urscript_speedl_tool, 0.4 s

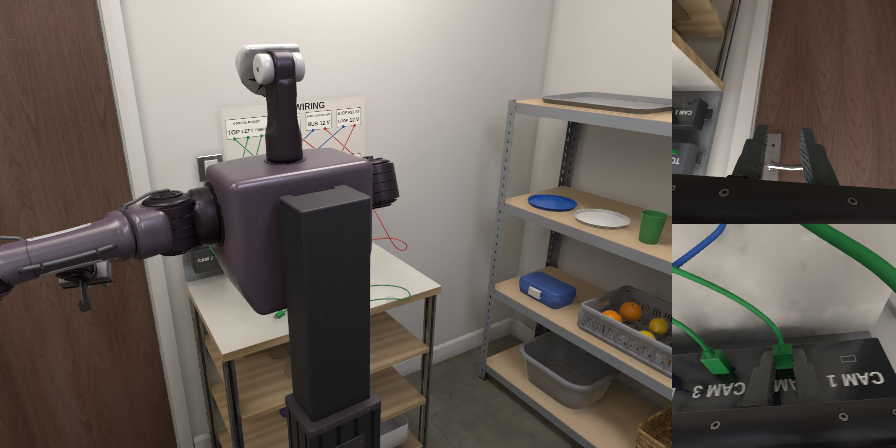R -392 706 1488, -25 85 46, -88 0 -47, 17. L -634 582 1098, -22 65 73, -96 1 -29, 31. Base. Camera 792, -1 36 93, 100 2 0

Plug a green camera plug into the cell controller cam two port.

speedl(in_tool([0.000, 0.000, -0.001, 0.00, 0.00, 0.00]), a=5) # right
rq_move(187) # right
speedl(in_tool([0.000, 0.000, -0.002, 0.00, 0.00, 0.00]), a=5) # left
rq_move(184) # left
set_base([-0.001, 0.000, -0.001])
